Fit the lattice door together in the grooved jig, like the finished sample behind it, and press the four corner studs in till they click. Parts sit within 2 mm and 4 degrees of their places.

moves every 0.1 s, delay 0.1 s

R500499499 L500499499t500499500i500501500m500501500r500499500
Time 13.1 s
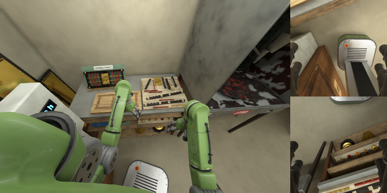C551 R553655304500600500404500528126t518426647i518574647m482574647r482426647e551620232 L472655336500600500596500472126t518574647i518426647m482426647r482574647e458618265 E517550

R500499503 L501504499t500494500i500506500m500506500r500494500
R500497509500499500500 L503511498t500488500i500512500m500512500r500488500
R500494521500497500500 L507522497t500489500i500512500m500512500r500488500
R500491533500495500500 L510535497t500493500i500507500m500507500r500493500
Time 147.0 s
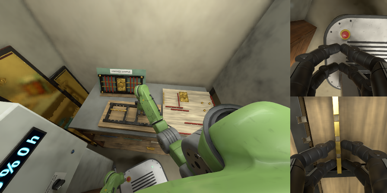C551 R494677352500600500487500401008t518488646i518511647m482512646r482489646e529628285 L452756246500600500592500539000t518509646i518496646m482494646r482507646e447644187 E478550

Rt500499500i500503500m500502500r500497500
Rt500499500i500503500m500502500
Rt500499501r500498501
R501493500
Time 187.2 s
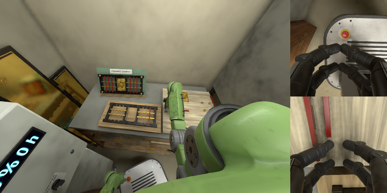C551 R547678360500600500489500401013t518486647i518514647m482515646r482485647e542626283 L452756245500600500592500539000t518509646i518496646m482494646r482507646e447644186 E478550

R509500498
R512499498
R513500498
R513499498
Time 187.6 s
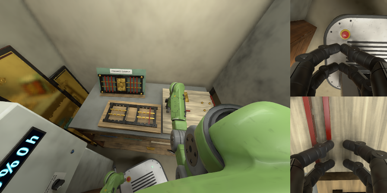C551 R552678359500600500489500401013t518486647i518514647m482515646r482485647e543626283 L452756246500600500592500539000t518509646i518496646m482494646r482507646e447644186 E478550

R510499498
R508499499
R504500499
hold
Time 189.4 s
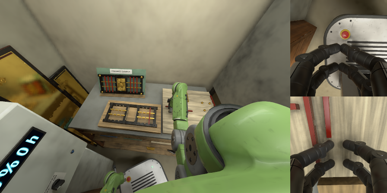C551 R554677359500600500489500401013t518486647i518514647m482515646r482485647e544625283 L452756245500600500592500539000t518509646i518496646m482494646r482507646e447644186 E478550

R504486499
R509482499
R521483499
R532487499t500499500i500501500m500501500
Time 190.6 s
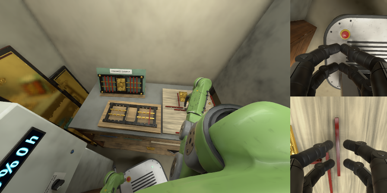C551 R586668359499600500489500401015t518485647i518515647m482516646r482485647e554618290 L452756245500600500592500539000t518509646i518496646m482494646r482507646e447644186 E478550

hold
hold
hold
R499503499
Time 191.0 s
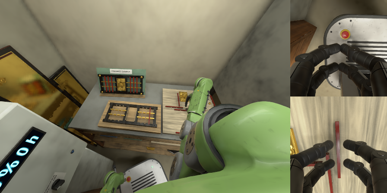C551 R587668359500600500489500401015t518485647i518515647m482516646r482485647e554618290 L452756245500600500592500539000t518509646i518496646m482494646r482507646e447644186 E478550

R499507499
R500512499
R500515500
R500517499e499506498
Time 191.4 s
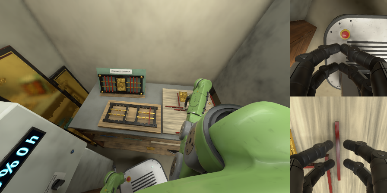C551 R587671359500600500489500401015t518485647i518515647m482516646r482485647e554620290 L452756246500600500592500539000t518509646i518496646m482494646r482507646e447644186 E478550

R499517499e499504498
R500514499
R500510499t500503500i500497500m500498500r500503500
R500505499t500505500i500495500m500496500r500505500
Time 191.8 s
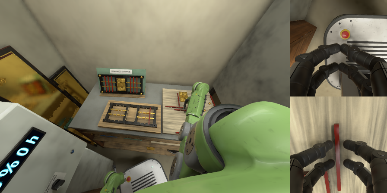C551 R587679359500600500489500401015t518485647i518515647m482516646r482485647e554622289 L452756245500600500592500539000t518509646i518496646m482494646r482507646e447644186 E478550

R499502500t500505500i500495500m500496500
Rt500505500i500495500m500495500r500505500
Rt500505500i500495500m500495500r500505500
R500500499t500501500i500499500m500499500r500501500
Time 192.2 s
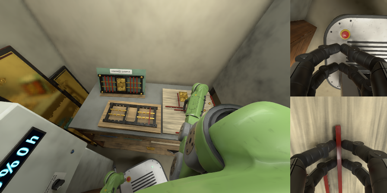C551 R587680359500600500489500401006t518489647i518512647m482512647r482489647e554623289 L452756246500600500592500539000t518509646i518496646m482494646r482507646e447644186 E478550

R500501499t500511494i500484492m500485493r500516492
R500500499t500521488i500470482m500471483r500530482
R500496499t500528481i500461472m500462473r500538472
R499491499t500527483i500462474m500463475r500537474
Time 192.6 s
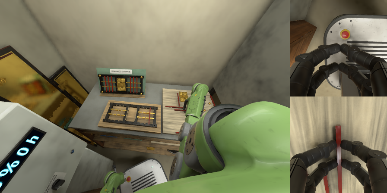C551 R587680359500600500489500401002t518492646i518510646m482510646r482492646e554623289 L452756246500600500592500539000t518509646i518496646m482494646r482507646e447644186 E478550

R496484499500501500500
R490479499500503500500r500536475
R478480498500507500500i500462474
R465485496500511501500
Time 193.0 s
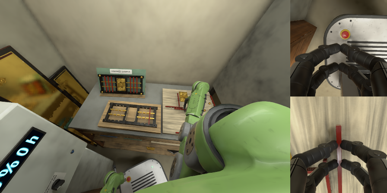C551 R585674358500600500487500401001t518492646i518510646m482510646r482492646e553621289 L452756245500600500592500539000t518509646i518496646m482494646r482507646e447644186 E478550

R455491495499514502500
R449495494499517503500
R445498494499518503500
R445499494499518503500
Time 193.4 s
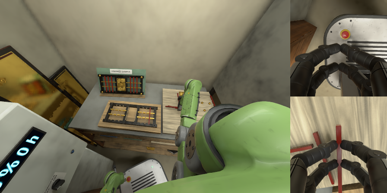C551 R566670356498600500465499406001t518492646i518510646m482510646r482492646e546622283 L452756246500600500592500539000t518509646i518496646m482494646r482507646e447644186 E478550

R445500495499518503500
R445500495499518504500
R445500494499518504500
R445500494498518503500
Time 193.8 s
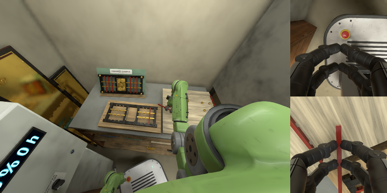C551 R543669354494600500443497418001t518492646i518510646m482510646r482492646e542626279 L452756246500600500592500539000t518509646i518496646m482494646r482507646e447644186 E478550

R445500494498518503500
R445500495498518503500
R444500494498518504500
R445500494498518504500
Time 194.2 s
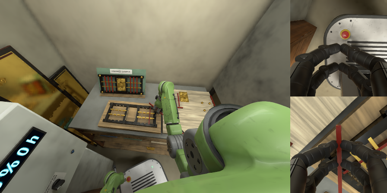C551 R520670352492600500424493435001t518492646i518510646m482510646r482492646e538629279 L452756246500600500592500539000t518509646i518496646m482494646r482507646e447644187 E478550

R445500494498518503500
R445500495498518503500
R445499495498518503500e485504510
R445500495497519504500
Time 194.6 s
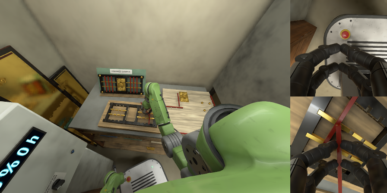C551 R498670349488599500410489457001t518492646i518510646m482510646r482492646e532632283 L452756246500600500592500539000t518509646i518496646m482494646r482507646e447644186 E478550

R445500494497518504500
R445499494498518503500
R445499495498518503500
R445500495497518504500
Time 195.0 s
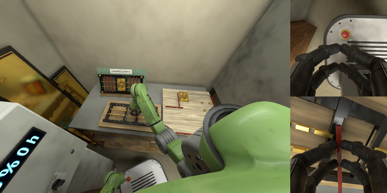C551 R475670347485599500403485482001t518493646i518510646m482510646r482492646e523634287 L452756245500600500592500539000t518509646i518496646m482494646r482507646e447644186 E478550

R448502495497517504500
R453503495497515503500
R464503496498512502500
R477503497499508502500
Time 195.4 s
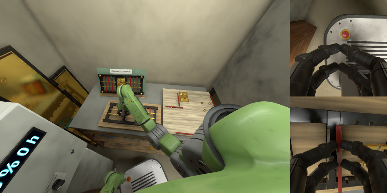C551 R457671345482598499402482503001t518493646i518510646m482510646r482492646e516634291 L452756245500600500592500539000t518509646i518496646m482494646r482507646e448644186 E478550

R489501498500504502500
hold
hold
R501500500
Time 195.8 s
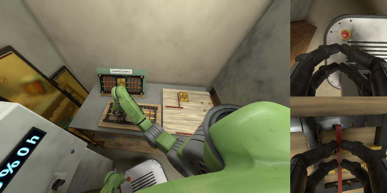C551 R450672344481598499402481511001t518493646i518510646m482510646r482492646e513634292 L452756245500600500592500539000t518509646i518496646m482494646r482507646e448644186 E478550

hold
R501501500
R502503499500500501500
R503505499t500525484i500462473
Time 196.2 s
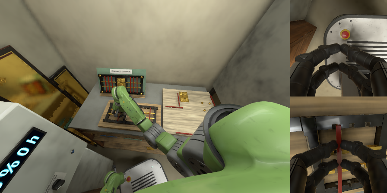C551 R450672344480598499403480511001t518493646i518510646m482510646r482492646e513634291 L452756245500600500592500539000t518509646i518496646m482494646r482507646e448644186 E478550

R502505500
R501504502
R501502503
R502501502501500500500
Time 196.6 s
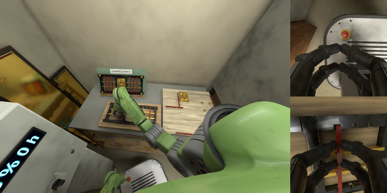C551 R450674345479598499403480511001t518492646i518510646m482510645r482492645e514635291 L452756246500600500592500539000t518509646i518496646m482494646r482507646e447644186 E478550

R502501501503500500500
R504502500
R505502500501500499500
R502501500499500494500
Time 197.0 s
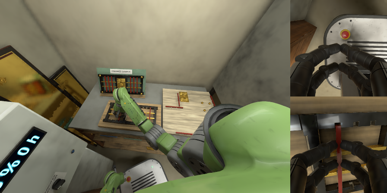C551 R451675345480598502403480510001t519493645i518510646m482510646r482493645e515636291 L452756246500600500592500539000t518509646i518496646m482494646r482507646e448644187 E478550

R499502500499501489500
R498503500498501486500
R497503500498500487500
R498501499499500491500
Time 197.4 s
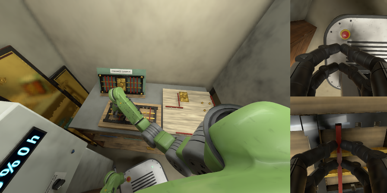C551 R451676345495600500401495511001t519492645i518510646m482510645r482493645e508630294 L452756246500600500592500539000t518509646i518496646m482494646r482507646e448644187 E478550

R499501498
R500500497
R501500496
R501500496
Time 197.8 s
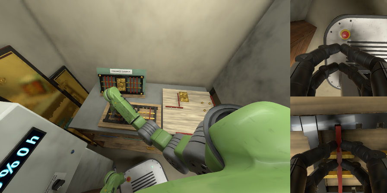C551 R450676344500600500401500511001t518492645i518510646m482510645r482493645e506630294 L452756245500600500592500539000t518509646i518496646m482494646r482507646e448644186 E478550

hold
R500502499
R501503501
hold
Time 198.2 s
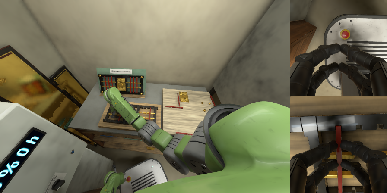C551 R450677344500600500401500511001t518492645i518509646m482510645r482492645e506630294 L452756245500600500592500539000t518509646i518496646m482494646r482507646e448644186 E478550

hold
hold
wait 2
Rt500513494i500478489m500479490r500520490
Rt500499500i500499500m500499500r500501500
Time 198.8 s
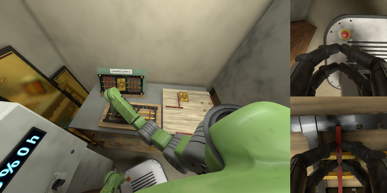C551 R450677345500600500401500511001t518492645i518510646m482510645r482492645e506630294 L452756246500600500592500539000t518509646i518496646m482494646r482507646e448644186 E478550

Ri500501500m500501500r500499500
R501501500t500499500i500502500m500502500r500499500
Rt500499499r500499499
Rt500498499i500502499m500502499r500498499
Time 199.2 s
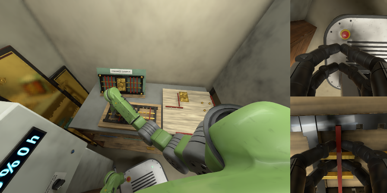C551 R450677345500600500401500511006t518490646i518512646m482512646r482490646e506630294 L452756246500600500592500539000t518509646i518496646m482494646r482507646e448644187 E478550

Rt500497499i500503499m500503499r500497499
Rt500498500i500503500m500503500
Rt500498501m500501501r500497501
Rt500498501m500501501
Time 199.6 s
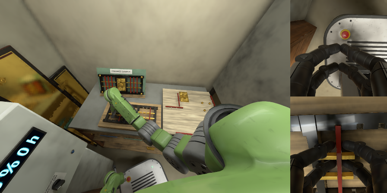C551 R450678345500600500401500511012t518487646i518515646m482515646r482487645e506630294 L452756245500600500592500539000t518509646i518496646m482494646r482507646e448644186 E478550

R501496499r500498501
R501489499
R501486500
R502487500t500499500r500499500
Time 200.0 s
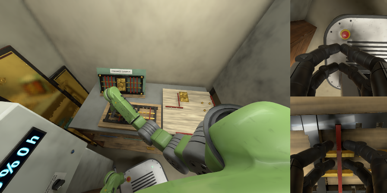C551 R450675345500600500401500511014t518485646i518515646m482515646r482486646e506629294 L452756245500600500592500539000t518509646i518496646m482494646r482507646e448644186 E478550

R509489502
R519488505r500499500
R531489508t500499500i500501500m500501500r500499500
R542492512
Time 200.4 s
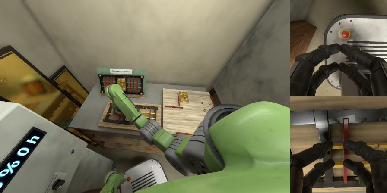C551 R457670347500600500401500511015t518484646i518515646m482515646r482485646e510628294 L452756245500600500592500539000t518509646i518496646m482494646r482507646e448644186 E478550

R550495514
R553497515
R553499515
R552500516
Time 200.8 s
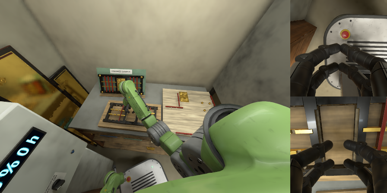C551 R478668353499600500401499511016t518484646i518516646m482516646r482484646e520629293 L452756245500600500592500539000t518509646i518496646m482494646r482507646e447644186 E478550

R552500515r500499500e521496498 Le500501500
R552500515
R552500515
R552499516
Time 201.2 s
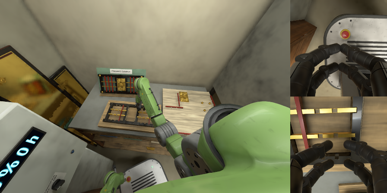C551 R499668360499600500401499511016t518484646i518516646m482516646r482484646e528628293 L452756245500600500592500539000t518509646i518496646m482494646r482507646e447644186 E478550

R553500515
R552500515
R552500515
R552499515
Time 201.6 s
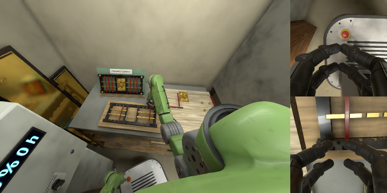C551 R521668367499600499401499511016t518484646i518516646m482516646r482483646e535627295 L452756245500600500592500539000t518509646i518496646m482494646r482507646e447644186 E478550

R552499515
R551499515
R551500515
R551499515
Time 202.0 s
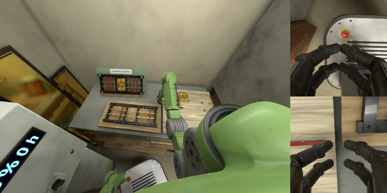C551 R542668373499600499401499511016t518484646i518516646m482516646r482483646e542625300 L452756245500600500592500539000t518509646i518496646m482494646r482507646e447644186 E478550

R552499515
R552499515
R550499514
R547499513e519490516
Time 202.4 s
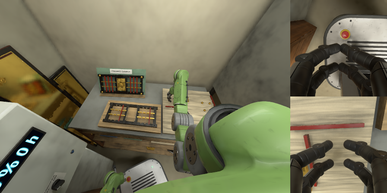C551 R563668380499600499401499511016t518484646i518516646m482516646r482483646e550622307 L452756245500600500592500539000t518509646i518496646m482494646r482507646e447644186 E478550

R539499511e517490513
R528499508e512493509
R515499504e507497504
R506498501
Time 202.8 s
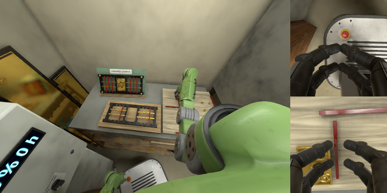C551 R575669384499600499401500511016t518484646i518516646m482516646r482483646e554619311 L452756245500600500592500539000t518509646i518496646m482494646r482507646e447644186 E478550

R501498499
hold
R499499499
hold
